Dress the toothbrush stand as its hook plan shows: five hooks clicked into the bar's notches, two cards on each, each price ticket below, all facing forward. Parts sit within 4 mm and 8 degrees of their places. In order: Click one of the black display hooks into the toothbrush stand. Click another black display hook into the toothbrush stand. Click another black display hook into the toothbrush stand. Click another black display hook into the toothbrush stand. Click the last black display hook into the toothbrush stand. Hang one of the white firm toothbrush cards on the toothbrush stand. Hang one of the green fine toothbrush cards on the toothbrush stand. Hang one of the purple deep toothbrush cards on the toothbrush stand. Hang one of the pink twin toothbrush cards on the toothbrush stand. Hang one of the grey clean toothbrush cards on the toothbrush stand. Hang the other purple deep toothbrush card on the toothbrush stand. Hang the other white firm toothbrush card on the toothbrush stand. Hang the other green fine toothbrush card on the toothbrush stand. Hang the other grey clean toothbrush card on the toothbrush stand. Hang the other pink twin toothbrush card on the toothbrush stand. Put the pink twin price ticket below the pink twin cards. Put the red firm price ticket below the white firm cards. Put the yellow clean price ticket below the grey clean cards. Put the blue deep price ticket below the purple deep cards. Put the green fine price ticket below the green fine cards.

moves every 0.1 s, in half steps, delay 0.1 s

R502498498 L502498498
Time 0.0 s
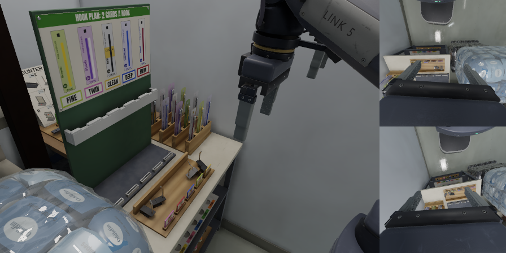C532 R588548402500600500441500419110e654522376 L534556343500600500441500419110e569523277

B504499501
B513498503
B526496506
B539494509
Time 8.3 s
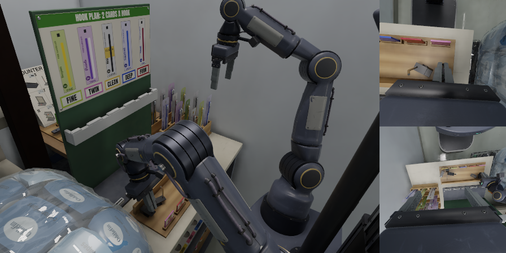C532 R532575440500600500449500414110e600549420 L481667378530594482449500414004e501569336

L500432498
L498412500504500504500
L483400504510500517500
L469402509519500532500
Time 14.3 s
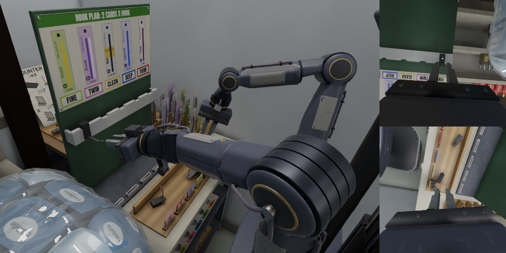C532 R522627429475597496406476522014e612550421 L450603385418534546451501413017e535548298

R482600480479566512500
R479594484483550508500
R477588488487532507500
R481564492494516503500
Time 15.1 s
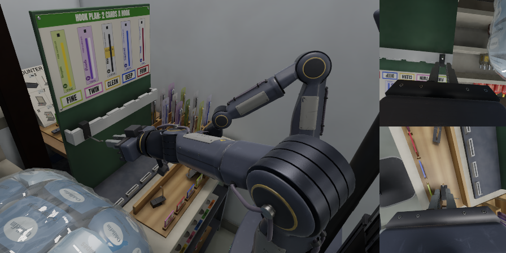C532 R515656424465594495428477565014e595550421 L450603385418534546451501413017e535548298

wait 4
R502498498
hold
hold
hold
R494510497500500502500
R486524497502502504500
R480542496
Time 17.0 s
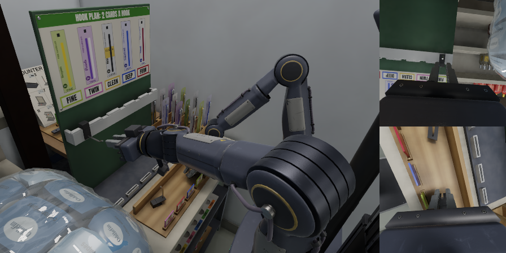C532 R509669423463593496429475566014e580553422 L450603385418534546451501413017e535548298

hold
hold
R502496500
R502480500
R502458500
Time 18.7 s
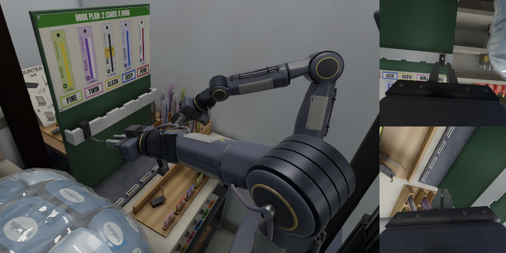C532 R495621443442578521420449469004e603549421 L450603385418534546451501413017e535548298

R461420552573450497500
R460424554573454495500
R453440554563462494500
R447460553551472495500
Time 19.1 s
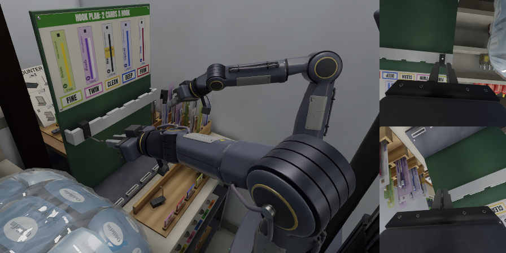C532 R486605454432565535440479423004e601550421 L450603385418534546451501413017e535548298

R450484539530484497500
R466502523
R483504510
R496500504
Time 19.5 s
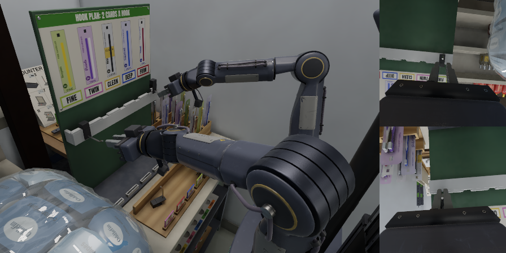C532 R476600463429557541450500413004e593551422 L450603385418534546451501413017e535548298

R500498498
hold
hold
hold
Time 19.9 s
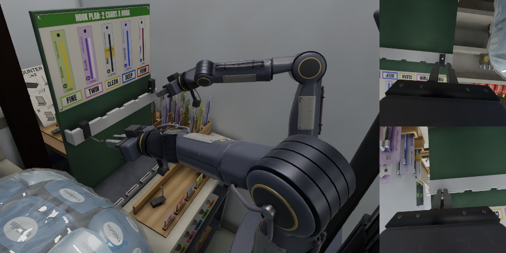C532 R475601463429557541450500413004e592551422 L450603385418534546451501413017e535548298

R496508502
R490516503500502498500
R492524503
R496524500
R502526500
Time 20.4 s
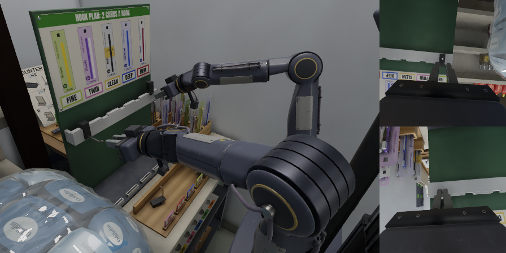C532 R473604464430558541450500414004e589551422 L450603385418534546451501413017e535548298

R502526498
R502526500
R502520500
R502518500
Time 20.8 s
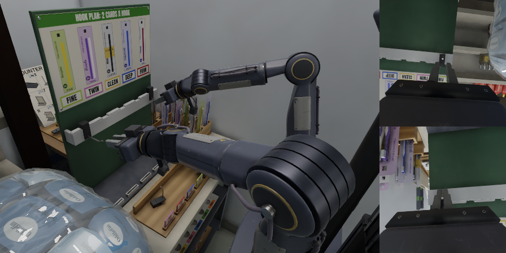C532 R473609464430558541450500414004e587551421 L450603385418534546451501413017e535548298

R500514498
R500510498
R500510498
hold
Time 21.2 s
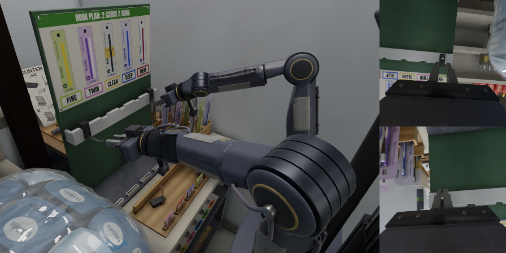C532 R473611464429557541450500414004e586551421 L450603385418534546451501413017e535548298

hold
R500502498
R500496498
hold
R500496498
hold
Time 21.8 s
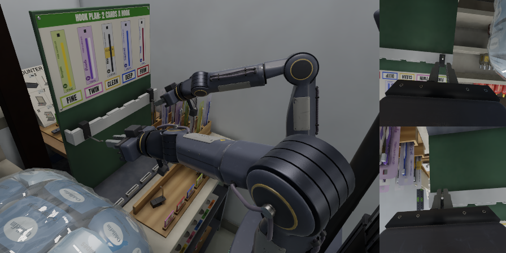C532 R474611464430558541449500414004e586552421 L450603385418534546451501413017e535549298

hold
hold
R500496498500500500514
R500496498500500500513
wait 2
R500496498
hold
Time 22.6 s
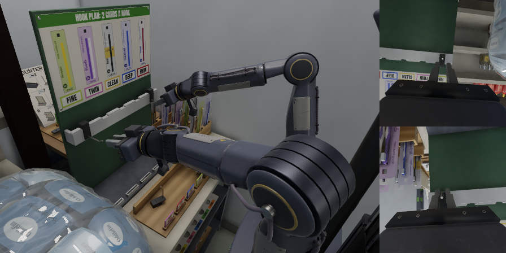C532 R473611464430558541450500414017e586551421 L450603385418534546451501413017e535548298

R509492495 L509504493496500496500
R521482486 L522512482491500485500
R536470477 L537522470484498474500
R547462470 L548530461481500468500
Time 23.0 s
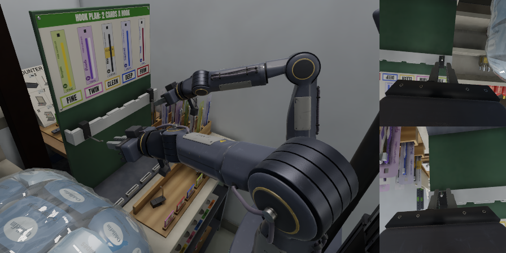C532 R475609463430558541449500414017e589551421 L452604384420539545451501413017e536549296

R553458467500498498500 L554536459477500464500
R547478446506494482500 L563542450474500455500
R534508423512488463500 L576548443469500447500
R513540407515480445500 L583550436465502442500
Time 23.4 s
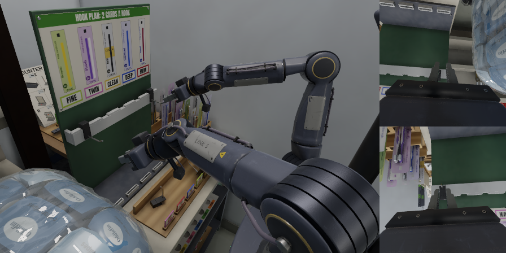C532 R485602456432560541451504413017e600549420 L463612375433565537452500412017e537550288

R497560405516474435497 L585550434465502442500
R489572404513470433507 L585546436467502443500
R490574401509468431500 L587542436467502443500
R492572403504466434500 L570532447472500453500
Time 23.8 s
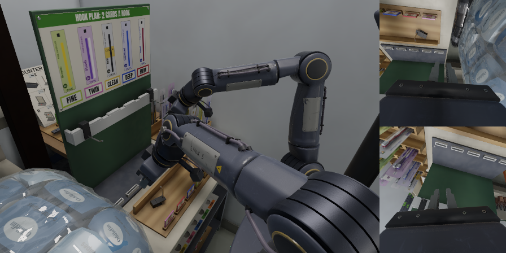C532 R486613436455580539474530408017e588550417 L480622362466592519450500413017e538551285

R492570403500464436500 L550524461479500468500
R492570403494460437500 L531514475486500481500
R490568403490460437500
R492568403486460438500 L502500498498498498500
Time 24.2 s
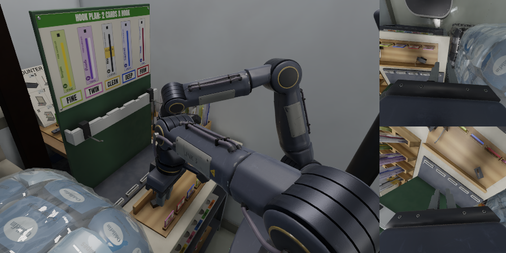C532 R484628416487594533515534407014e566556411 L491627354491599505449500414017e538550287

R491566405482460442500
R498572419479464450500
R506576442482472462500
R513568471488484477500 L504498500
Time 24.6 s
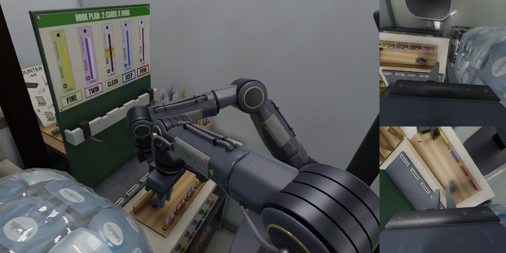C532 R482643397520595523551510414014e544571404 L491627354492600504450500413017e537550287

R513550493
R510528505
hold
R504502500
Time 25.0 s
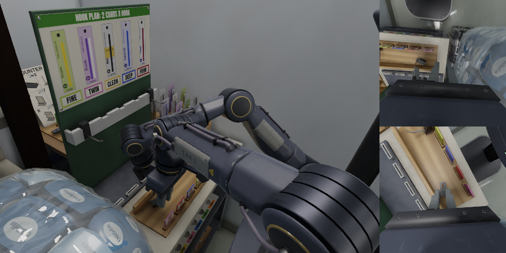C532 R484654393528594520557500418014e539576404 L491627354492600504450500413017e537550287

R502498500
hold
hold
hold
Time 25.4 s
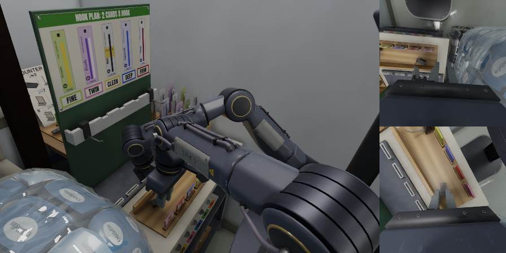C532 R484654393528594519557500418014e539576404 L492627354492600504450500413017e537550287

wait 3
L504500500
hold
hold
R508514505
R513530507
R517546512
R519550512
